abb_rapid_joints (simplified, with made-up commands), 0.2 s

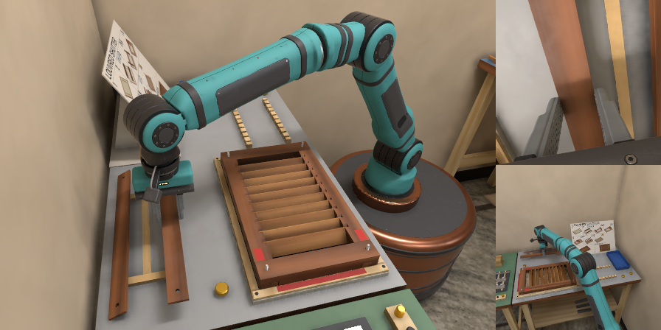R joints -28 32 66 0 82 113, 866 424 58, 0 0 -100, 100 9 0, 35. Camera 794 966 607, -13 -77 -62, -99 16 2
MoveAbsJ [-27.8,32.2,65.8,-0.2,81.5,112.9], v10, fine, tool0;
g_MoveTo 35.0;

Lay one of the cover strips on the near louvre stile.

MoveAbsJ [-29.2,26.2,73.5,-0.2,79.8,114.3], v300, fine, tool0;
g_MoveTo 25.4;
